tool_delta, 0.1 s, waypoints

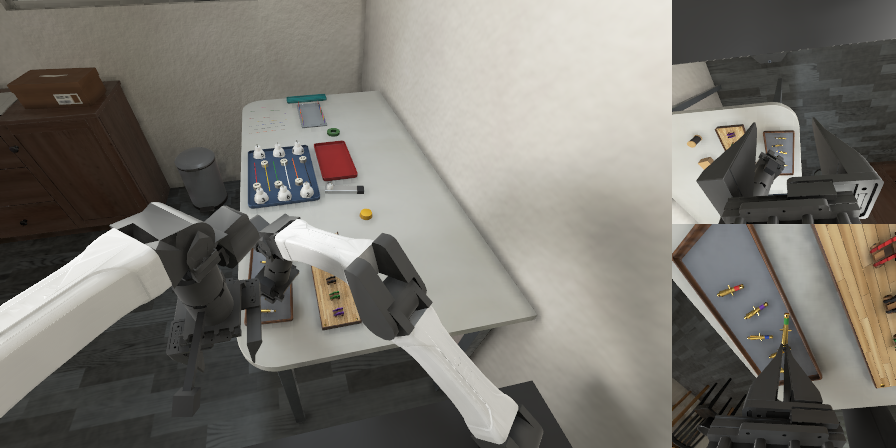R -138 684 459, -23 97 3, 87 22 -43, 4. L -168 495 187, -1 100 3, -98 0 -19, 75. Camera 728, 0 71 70, 100 0 0

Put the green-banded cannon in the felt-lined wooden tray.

R498489504504500489497
